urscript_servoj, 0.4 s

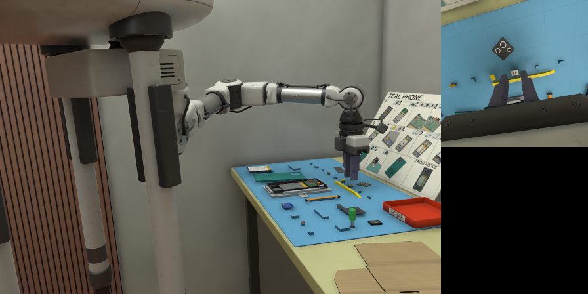R joints -22 100 93 96 -99 -86 -36, 722 -233 40, 1 0 -100, -60 -80 0, 24. Torso joints 599. Base. Camera -228 -652 346, 69 69 -20, 70 -72 -6
servoj([-0.3868, 1.7369, 1.6279, 1.6711, -1.7265, -1.4927, -0.6344])
rq_move(199)
set_torso([0.599])
set_base([0.000, 0.000, 0.0000])

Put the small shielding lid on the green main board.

servoj([-0.3851, 1.7086, 1.6494, 1.6744, -1.6964, -1.4738, -0.6389])
